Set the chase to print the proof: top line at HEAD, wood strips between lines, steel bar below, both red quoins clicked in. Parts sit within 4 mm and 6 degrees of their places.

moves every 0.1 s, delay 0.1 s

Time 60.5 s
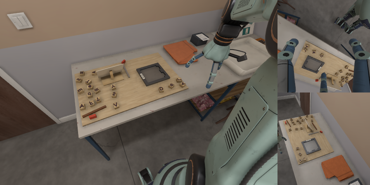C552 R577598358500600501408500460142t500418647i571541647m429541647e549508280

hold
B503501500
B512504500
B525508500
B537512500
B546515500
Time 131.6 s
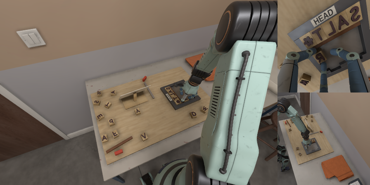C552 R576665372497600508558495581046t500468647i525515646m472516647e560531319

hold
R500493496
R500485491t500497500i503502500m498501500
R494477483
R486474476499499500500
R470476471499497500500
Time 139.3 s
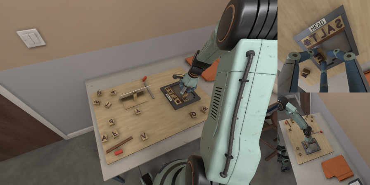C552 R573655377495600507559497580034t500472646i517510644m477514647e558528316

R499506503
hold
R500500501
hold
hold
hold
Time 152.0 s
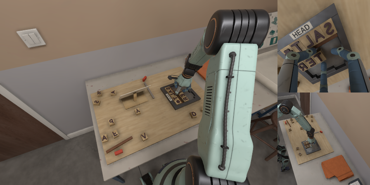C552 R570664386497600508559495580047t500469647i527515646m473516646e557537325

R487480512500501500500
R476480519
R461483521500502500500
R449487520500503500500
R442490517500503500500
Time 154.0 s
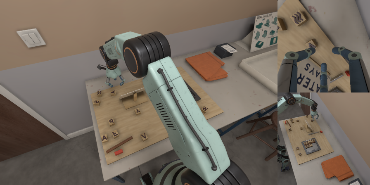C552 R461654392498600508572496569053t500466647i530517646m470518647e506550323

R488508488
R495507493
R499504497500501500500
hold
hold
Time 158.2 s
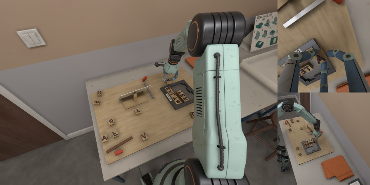C552 R553653401497600508561495579033t500474647i517509645m476515646e548539327

R532507485
R522508485500499500500
R512508489
R505507493
R501504497499500499500
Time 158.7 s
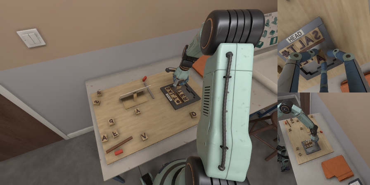C552 R566657394497600508559495581033t500474647i517509645m476515646e555537325

R500501500
hold
hold
hold
R500504500
R499509500499501500500
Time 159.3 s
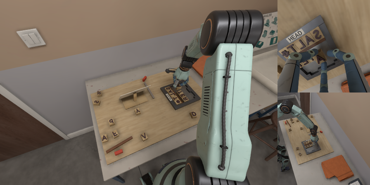C552 R567658394497600508559495581033t500474647i517509645m476515646e555538326

R499512499
R500512499
R500510499
R500507499
R500504498
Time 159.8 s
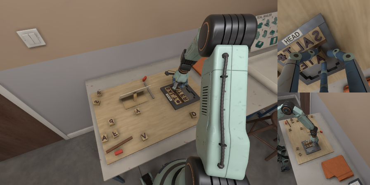C552 R566664394498600507560496580033t500474647i517509645m476515646e555541328

R500502498t500504499m504494499
Rt500501500m501498500
R501500499t500499500i501501500m499501500
Rt500497499i503502500m497502499
Rt500495499i505503500m496502499
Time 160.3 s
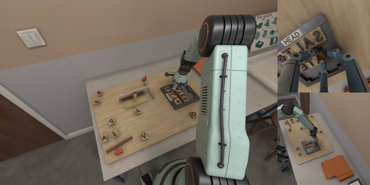C552 R567665393498600507560496580034t500473647i517509645m475516647e556541328

Rt500496500
Ri506503501m499500500
Ri506503501m501499500
Ri505503502
hold
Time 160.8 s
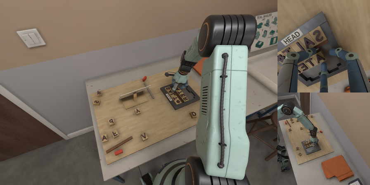C552 R567665393498600507560496580045t500468647i523513645m472517646e556541328

Ri502502501
hold
hold
R500492500
R502484499t500497500i503502500m497501501
R508478492500503500500
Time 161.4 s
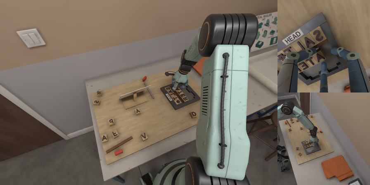C552 R567662393498600507560496580047t500468647i527516647m473516646e556540328

R515475484499507500500t500498500m497501500
R525478472497512499500
R533485463496515498500
R538491457496517498500
R540495456496518498500
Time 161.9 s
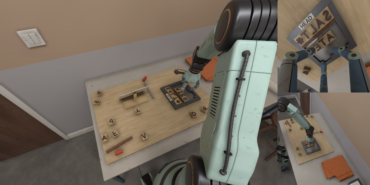C552 R579652379500600504574498567053t500466647i530517647m470517646e559530318

R540498456496519497500
R539501457496518497500
R535503461497516497500
R530505467498514497500
R524508473498511497500
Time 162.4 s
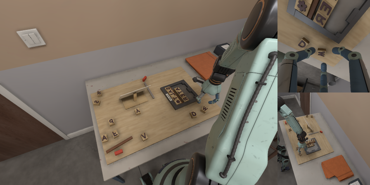C552 R600652356504600498592497540053t500466647i530517647m470517646e566524309

R518510480498508498500
R510511489498505499500
R504509496
R501505500
hold
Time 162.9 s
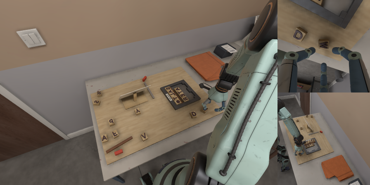C552 R607657349506600494595496530053t500466647i530517647m470517646e571525309

hold
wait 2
R500506500
R500512499
R500515499
R500516500501500500500
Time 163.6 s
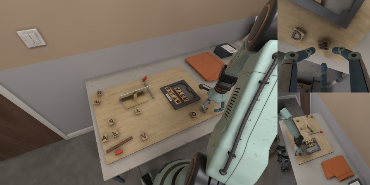C552 R607659349506600494595496530053t500466647i530517647m470517646e572527311

R500514500
R500511500t500506500i496497500m505497500
R500507500m508495500
R500504500t500506500i496497500m504498500
Rt500505500i496498500m504498500
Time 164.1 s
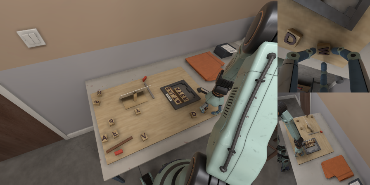C552 R607666349506600495595496530046t500470647i527516647m473516646e574530314

Ri496498500m503498500
R500500500t500503499i497498499m503498499
Rt500505498i493495497m506496498
hold
Rt500506498i493494497m505497498
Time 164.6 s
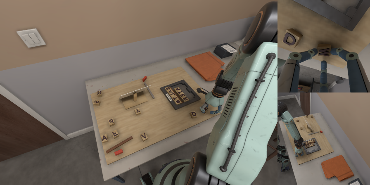C552 R607666349506600495595496530037t500473647i524515647m479512646e574531314

R500499500t500506498
R499492501i495493498
R498484502500497500500
R493478508500487501500
R488476515500477502500
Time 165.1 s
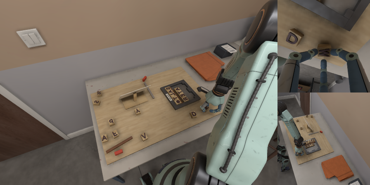C552 R606663349506600495595496532033t500474647i523515646m483509644e573529313

R482481522499467503500
R478487527499459503500
R476491530500455503500
R476494531501454503500
R476496531501453503500
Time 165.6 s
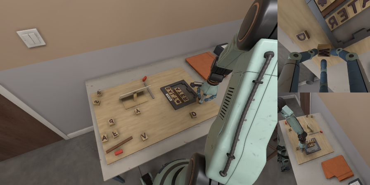C552 R596654361504600498557499582033t500474647i523515646m484509644e566526312

R476497530501454503500
R475498529502454502500i496492498
R475499530502454502500
R476500530502454501500
R476501530503454501500
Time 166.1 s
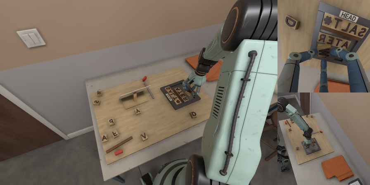C552 R583652378500600502474498597033t500474647i524515646m484509644e561530317

R476502530504454501500
R476503529503455500500
R478503527503459499500
R481505524503463500500
R485507519503470500500
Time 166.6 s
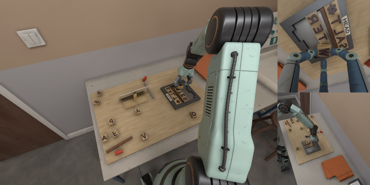C552 R570653394497600506411495546033t500474647i524515646m484509644e557536324

R488508514503477500500
R493508508502487500500
R497508504501494500500
R499505501
R500502500
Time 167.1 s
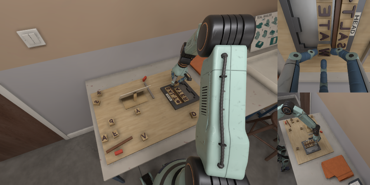C552 R564657401495600508401494510033t500474647i524515646m484509644e555541328

hold
hold
R500500500
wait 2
R499504500499500499500
R499508500498500499500
R499509500
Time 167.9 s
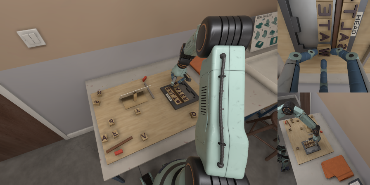C552 R564659401496600507401495510033t500474647i524515646m484509644e555542329

R500506499
R500504497
R501502497
R501503498
R500506500
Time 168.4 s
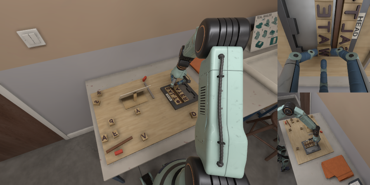C552 R564662400496600507401495511033t500474647i524515646m484509644e555543330

R500507500
R499507501
hold
R500501500
hold
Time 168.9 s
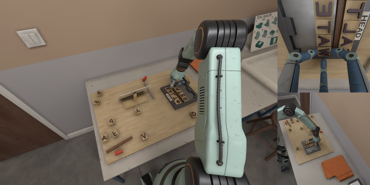C552 R564665400496600506401495511033t500474647i524515646m484509644e555545331

hold
R500500500499499500500t500504498i496494498
Rt500501499i499498499
R501500500500500500500t500499500i501501500m499501500
Rt500497500i503502500m497502500
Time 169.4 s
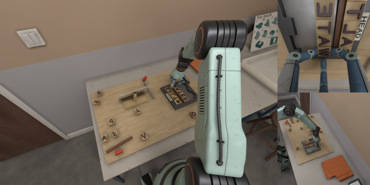C552 R564665400496600506401495510034t500473646i525515646m484509644e555545331

Rt500496500i503502500m496502500
Ri503501500
Ri501500500m495503501
R499497500i500499500m494503502
R498490499m494504502
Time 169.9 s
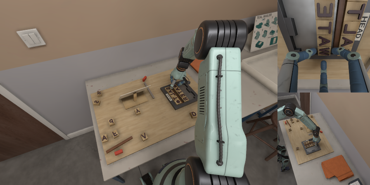C552 R564665400496600506401495510043t500469646i528517647m479512644e555545331

R494484493500502500500t500505500i496497500m501500502
R486483483499505500500m502499501
R476485472499508500500i496498500
R468488463499510500500t500504500i496498500m503498500
R463491457498512500500t500502499i497498499m503498499
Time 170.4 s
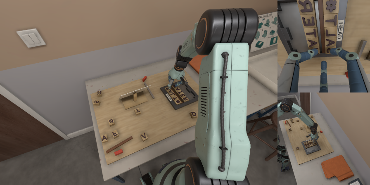C552 R556657391496600506402495519038t500474646i524514647m477513646e551537325

R462494455498512500500t500502500i497498500m502499500
R461496455498512501500t500502499i496498499m503498499
R460497454498513501500t500501501i499500501m500500501
R460498454498513500500t500502500i497498499m503498499
R461498455499513500500t500500501i501500501m499501501
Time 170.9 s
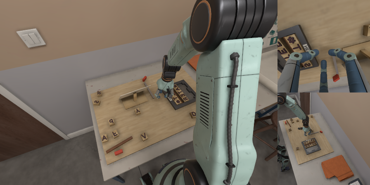C552 R535654366497600504409496542031t500477646i520512646m480511646e541524311

R461498455499513500500i501500500
R461499455498513501500
R461500455498512501500t500499500
R461501455498512500500
R461501455498513500500
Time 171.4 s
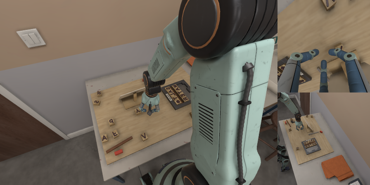C552 R514654341498600503421497562032t500476647i521512646m480512647e532517298

R459501454498513500500
R460502455499513501500
R461503455499513501500
R463504458498512500500
R467504463498511500500
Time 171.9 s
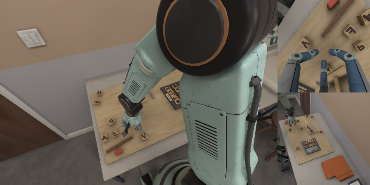C552 R492655317499600502439498579032t500476647i521512646m480512647e523515289

R472506469499509501500
R478507476499507501500
R484508483499505500500
R492508492
R497507497
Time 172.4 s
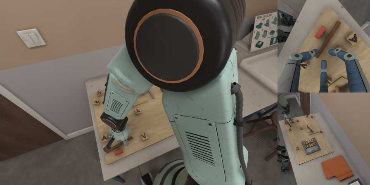C552 R480658303500600501450499586032t500476647i521512646m480512647e514517285

hold
R500501500
hold
hold
hold
R500506500
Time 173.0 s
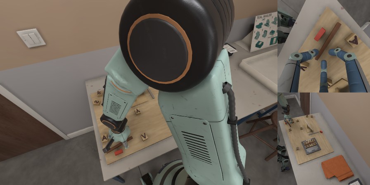C552 R480659302500600500450500586032t500476647i521512646m480512647e512518286

R499512500
R499515501
R499516501t500506500i495497500m505497500
R500514500t500512500i490494500m510494500
R500511500t500505500i496498500m503498500
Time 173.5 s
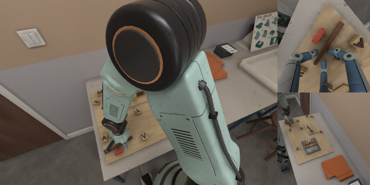C552 R479666303500600500450500586027t500478647i519511647m481511647e507521289

R500507500t500505498i494497497m507496497
R500504500t500505497i493496496m508495496
Rt500507497i492495496m509494496
Rt500507497i493495497
Rt500508497i493495497m507494496
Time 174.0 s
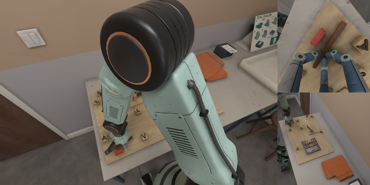C552 R479669303500600500450500586012t500484646i510508644m491508645e505524291

Rt500509496i494494496m507494495
Ri494494496m507493495
hold
R500499501
R501493501
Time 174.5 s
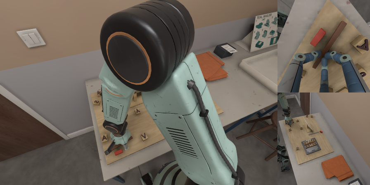C552 R480669303500600500450500586008t500484646i508507643m493507644e505524291

R503485503500499500500
R512480510500495500500
R522479520500491500500
R533482530500486500500
R541487537501483500500
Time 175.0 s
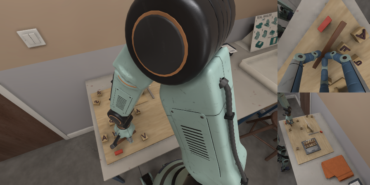C552 R486660309499600500441499581008t500484646i508507643m493507644e514518289

R545492541501481499500
R546494541501481499500
R546496542501480499500
R546497542502480499500
R547498542502480498500
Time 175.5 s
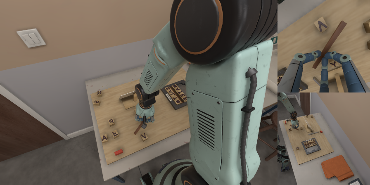C552 R511656331499600501417498555008t500484646i508507643m493507644e528516294

R547498543501480498500
R547499543501480498500
R547500543502480498500
R547501543502480498500
R546501542501480498500
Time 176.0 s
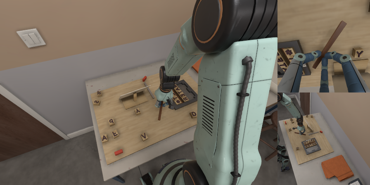C552 R536655354500600503402499521008t500484646i508507643m493507644e539519304

R547502542501480498500
R548503543501480498500
R546503542501481498500
R545504541501481498500
R541505537501482498500
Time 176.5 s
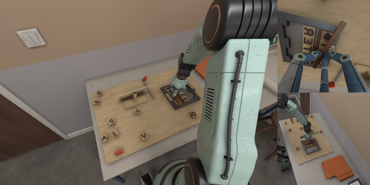C552 R562656376500600505401501485008t500484646i508507643m493507644e550527316

R537506533502484498500
R529507527502488499500
R521508520501491499500
R513508512
R506508505500498499500
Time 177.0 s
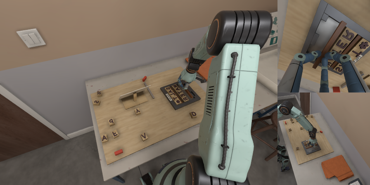C552 R578660391501600506408503462008t500484646i508507643m493507644e559538325

hold
hold
R499500500501500500500
hold
hold
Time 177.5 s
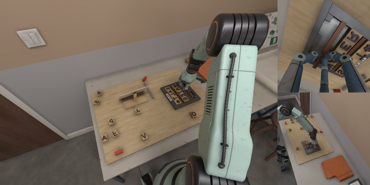C552 R579662392501600507408504461008t500484646i508507643m493507644e560540327

hold
R500503501500500499500
R500506502499499499500
R499508501
R500508500
R501505498
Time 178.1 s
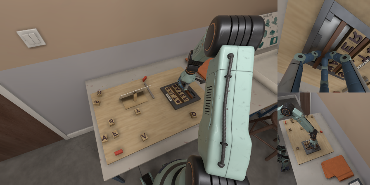C552 R579664392502600506408504460008t500484646i508507643m493507644e560541328

R502502497
R501503498500500499500
R500505499499500499500
R499507501497500499500
R499507501497500499500
